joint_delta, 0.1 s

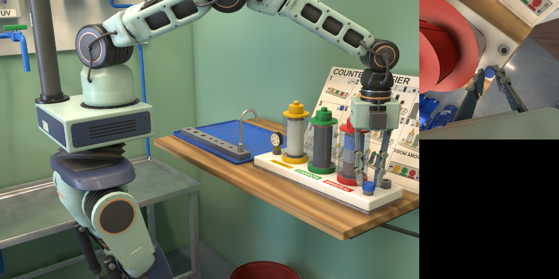R joints 62 64 27 62 -29 60 -81, 457 -480 77, -1 0 -100, 74 -67 0, 26. Torso joints 427. Base. Camera -385 -1094 479, 52 80 -29, 83 -56 -3

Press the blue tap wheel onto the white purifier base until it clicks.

R500498500502501500500475 B500500500
